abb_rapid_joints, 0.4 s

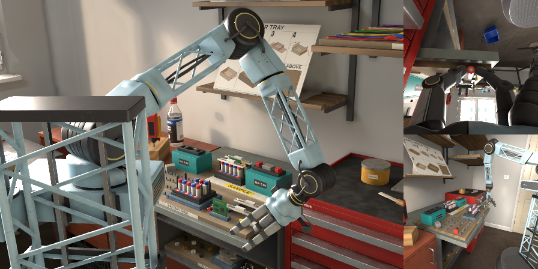R joints 37 64 -34 112 74 73 88, 406 -364 895, 37 56 -74, -83 56 0, 15, tips 0 -20 176, 30 124 157, 0 18 178, -30 125 157. Torso joints 666. Base. Camera -934 -416 1633, 94 16 -31, 16 -99 -4
MoveAbsJ [36.8,64.1,-33.6,112.3,73.9,72.7,88.2], vmax, fine, tool0;
g_MoveTo 15.4;
Set_thumb [0.0,-20.4,175.8];
Set_index [30.3,124.5,156.8];
Set_middle [0.0,18.3,178.1];
Set_ring [-30.3,124.5,156.7];
Set_torso [666.1];
Set_base [0.0,0.0,0.0];

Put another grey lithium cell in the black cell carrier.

MoveAbsJ [36.6,63.1,-33.9,112.9,73.4,72.9,88.5], vmax, fine, tool0;
g_MoveTo 0.4;
Set_thumb [0.0,-4.9,169.3];
Set_index [30.3,117.0,163.3];
Set_middle [0.0,-6.3,167.0];
Set_ring [-30.3,116.4,163.3];
